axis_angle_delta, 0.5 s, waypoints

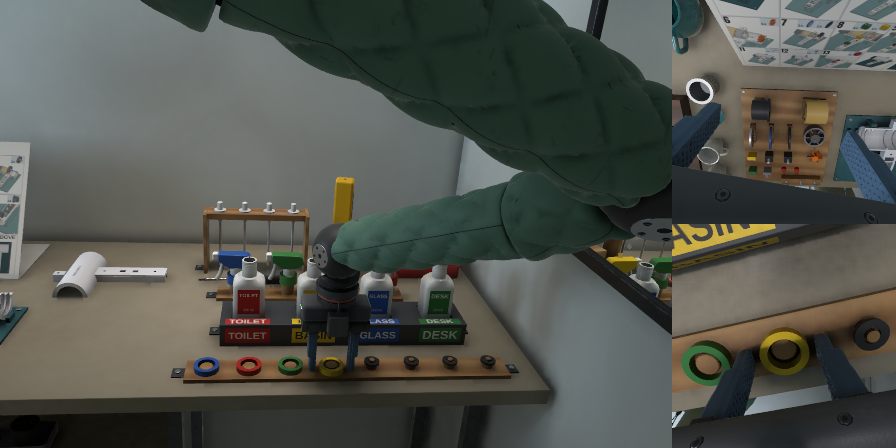R 564 -433 822, 0 0 -100, 19 -98 0, 55. L 716 569 1108, 0 0 -100, 0 -100 0, 110. Base. Camera -257 -467 1383, 93 5 -35, 8 -99 7

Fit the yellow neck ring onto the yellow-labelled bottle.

right position: 0.1 0.0 0.0; rotation: -0.71 0.70 0.05 0.2; gripper: 3.1
left position: 0.0 0.0 0.0; rotation: 0.45 0.90 -0.01 0.1
base: 0.0 0.0 0.0
